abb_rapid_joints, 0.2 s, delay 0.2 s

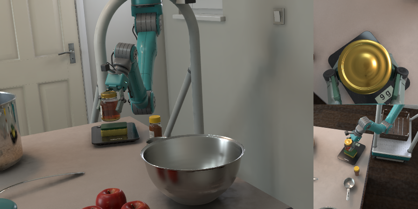R joints 33 38 100 -12 -100 -167, 899 -441 1024, 39 -50 -77, -79 -61 0, 69. Camera 2477 -961 1436, -89 40 -24, 42 90 -7
MoveAbsJ [32.6,38.4,100.1,-12.5,-100.4,-167.1], vmax, fine, tool0;
g_MoveTo 69.0;

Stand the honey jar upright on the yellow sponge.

MoveAbsJ [32.0,36.3,99.7,-12.4,-97.9,-166.2], vmax, fine, tool0;
g_MoveTo 57.9;
